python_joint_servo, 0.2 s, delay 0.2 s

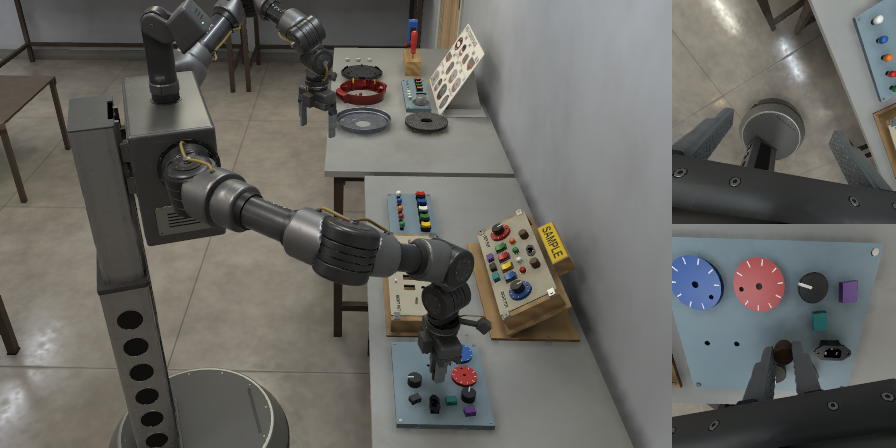R joints 96 59 -122 80 -64 8 -64, 504 -546 59, 0 0 -100, -7 -100 0, 20. L joints 130 36 -127 115 -66 23 12, 482 283 268, 0 0 -100, 47 -88 0, 110. Torso joints 745. Camera 1 -1415 1069, 25 80 -54, 95 -30 0
right.servo_j([1.684, 1.034, -2.125, 1.392, -1.124, 0.136, -1.125])
right.gripper.move(0.020)
left.servo_j([2.265, 0.620, -2.220, 2.011, -1.152, 0.410, 0.213])
left.gripper.move(0.110)
torso.move(0.745)

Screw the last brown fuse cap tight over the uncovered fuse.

right.servo_j([1.795, 0.934, -2.143, 1.481, -1.191, 0.164, -1.319])
right.gripper.move(0.014)
left.servo_j([2.274, 0.620, -2.218, 2.006, -1.157, 0.421, 0.208])
torso.move(0.740)
